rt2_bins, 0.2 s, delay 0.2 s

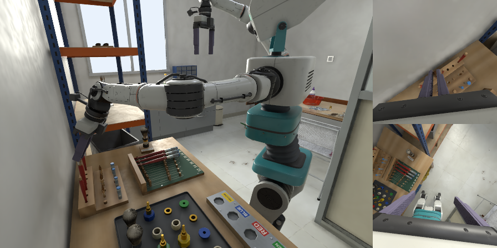R 439 -28 1338, 0 0 -100, 0 -100 0, 128. L 519 654 991, 39 31 -86, 63 -78 0, 12. Base. Camera -148 869 1316, 59 -73 -34, -78 -62 -2

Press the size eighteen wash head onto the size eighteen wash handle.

0 128 128 128 128 128 128 0 127 128 122 126 130 128 255 128 128 128
